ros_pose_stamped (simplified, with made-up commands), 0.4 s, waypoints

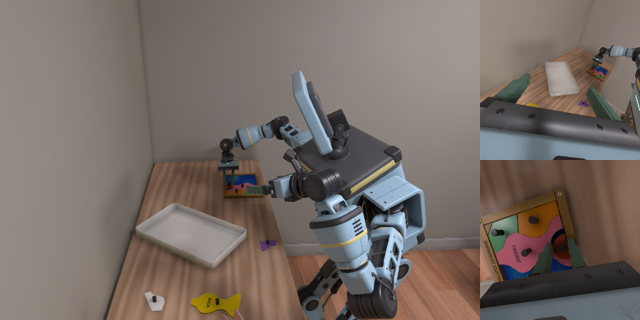R 299 -662 35, 6 32 -94, 95 -32 -5, 30. L 455 161 474, 33 -87 -38, -94 -34 -5, 110. Base. Camera 852 1024 980, -31 -86 -41, -94 34 1
right_pose: {position: {x: 0.2988, y: -0.6624, z: 0.0350}, orientation: {x: -0.803, y: -0.573, z: -0.119, w: 0.117}}
right_gripper: {position: 0.0295}
left_pose: {position: {x: 0.4554, y: 0.1605, z: 0.4735}, orientation: {x: 0.670, y: -0.490, z: 0.468, w: 0.304}}
left_gripper: {position: 0.1100}
base: {forward: 0.0000, left: 0.0000, turn_left: 0.000}

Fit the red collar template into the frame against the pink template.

right_pose: {position: {x: 0.2990, y: -0.6637, z: 0.0355}, orientation: {x: -0.805, y: -0.572, z: -0.106, w: 0.114}}
